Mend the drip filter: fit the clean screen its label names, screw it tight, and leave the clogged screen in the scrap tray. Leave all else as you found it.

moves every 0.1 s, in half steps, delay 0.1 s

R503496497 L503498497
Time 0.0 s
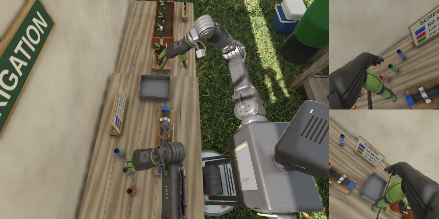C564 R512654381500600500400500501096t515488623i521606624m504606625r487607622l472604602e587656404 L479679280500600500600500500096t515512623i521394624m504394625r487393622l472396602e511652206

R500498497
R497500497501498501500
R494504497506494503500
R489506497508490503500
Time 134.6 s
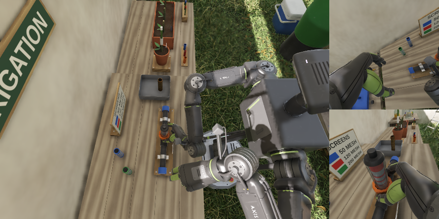C564 R500720320430571509514501599051t513513624i524579625m506580625r490542556l478542551e537660357 L520654263500600500599500517075t515498624i524408626m506408626r490460566l479461559e573630201

R502494500502534500500t507544486r500501499e512488451
R504496502502518502500
hold
R502496504504504500500t511543486
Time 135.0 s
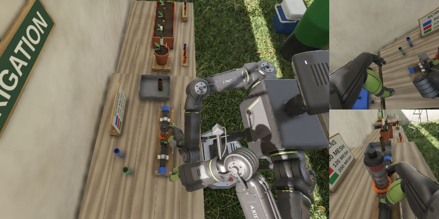C564 R500720320432571518527502596052t511514624i524579626m507581626r490543556l478542551e538658352 L519654263500600500599500517075t515498624i524408626m506408626r490460566l479461559e573630202

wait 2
Rt509534492i498482497m499482495
Rt503512499i499494499m500494499
Rt500499500i500501500m500501500
Rt500497500i500503500m500503500
R502498502502504500500t501496500i500505500m500505500
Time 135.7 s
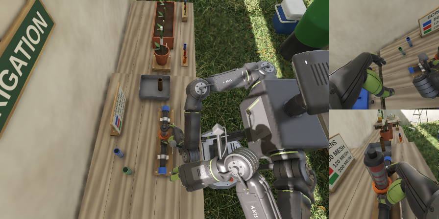C564 R500719320432571519528500596055t510511624i524580626m506582626r490543556l478542551e538659352 L520654263500600500599500517075t515498624i524408626m506408626r490460566l479461559e573630202

Rt503485499i500516499m500515499r500498504l500498504
Rt505478499i500518500m500518499r500499503l500499503
Rt503486500i500512500m500511499r500498506l501498506
Rt502497501r500499504
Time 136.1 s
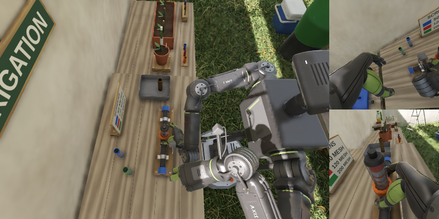C564 R500719320433571521529500596092t514492624i524598626m506598626r490542559l478540554e538659351 L519654263500600500599500517075t515498624i524408626m506408626r490460566l479461559e573630202

Rt501504501l500500503
Rr500500502l500500502
Rt500502500r500500502
R502498504500498500500r500500502
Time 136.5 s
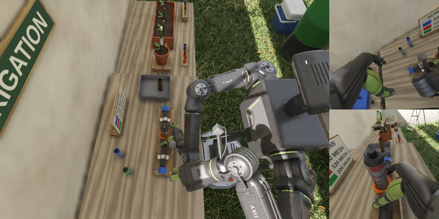C564 R500719320433571521529500596091t515494624i524599626m506599625r490540563l478539558e538659351 L520654263500600500599500517075t515498624i524408626m506408626r490460566l479461559e573630202

R502496504500488500500r500500502l501500501e495498514
R503492506500472500500r500500502e489498535
R503490508498454500500l500500501e485502560
R509486511498446500500e487506576 Le500502498
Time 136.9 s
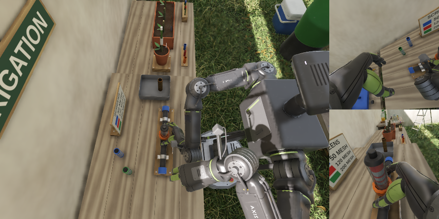C564 R500719320430571511515500599090t515495624i524599626m506599625r490540566l479539559e536659358 L520654263500600500599500517075t515498624i524408626m506408626r490460566l479461559e573630202

R541472512500462500500e493488551 Le500500498
R570456514500482500500e499450516
R565450528500480500500e502432526
R542454546500466500500
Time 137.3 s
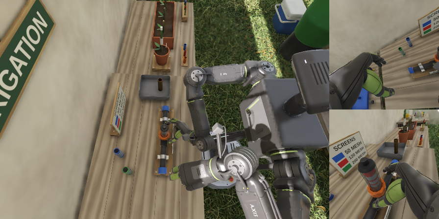C564 R510712322430571492489500599090t515494624i524599626m506599625r490540566l478539560e536650368 L519654264500600500599500517075t515498624i524408626m506408626r490460566l479461559e573630201

R520458564500454500500
R505460576500446500500
R499462576500442498500
R499460574500442498500
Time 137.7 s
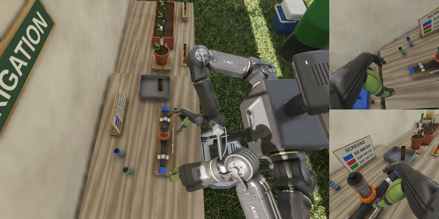C564 R514703334437571468454500589090t515494624i524599626m506599625r490540566l478539560e541637395 L519654264500600500599500517075t515498624i524408626m506408626r490460566l479461559e573630202

R499460572500442500500
R498460570500442500500
R498462570500442498500
R498464566500446498500
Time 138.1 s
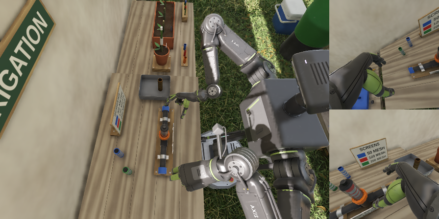C564 R514694350461571442418501557090t515494624i524599626m506599625r490540566l478539560e568633432 L520654264500600500599500517075t515498624i524408626m506408626r490460566l479461559e573630201

R499470552500456500500e620542587
R499478532500470500500e577542551
R497488514500484500500e536524523
Re511508507
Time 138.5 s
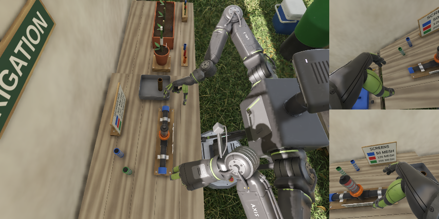C564 R514690358475571434407501536090t515494624i524599626m506599625r490540566l478539560e587640445 L520654264500600500599500517075t515498624i524408626m506408626r490460566l479461559e573630202

hold
hold
hold
hold
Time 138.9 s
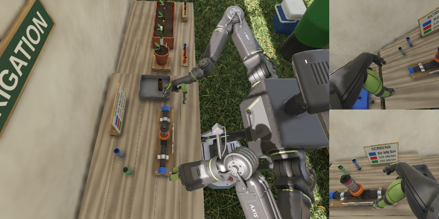C564 R514690358476571434406501535090t515494624i524599626m506599625r490540566l478539560e587641445 L519654264500600500599500517075t515498624i524408626m506408626r490460566l479461559e573630202

hold
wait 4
R504498500
hold
hold
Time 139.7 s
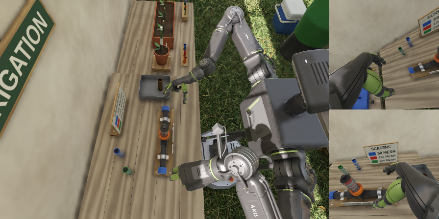C564 R514690358476571434406501535090t515494624i524599626m506599625r490540566l478539560e587641445 L520654264500600500599500517075t515498624i524408626m506408626r490460566l479461559e573630202

hold
hold
hold
hold
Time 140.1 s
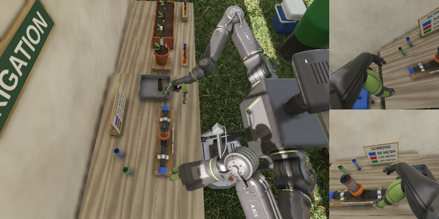C564 R514690358476571434406501535090t515494624i524599626m506599625r490540566l478539560e587641445 L520654264500600500599500517075t515498624i524408626m506408626r490460566l479461559e573630202

hold
hold
hold
hold
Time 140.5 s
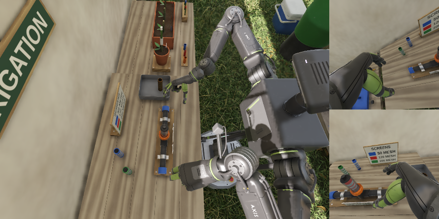C564 R514690358476571434406501535090t515494624i524599626m506599625r490540566l478539560e587641445 L520654264500600500599500517075t515498624i524408626m506408626r490460566l479461559e573630202

done
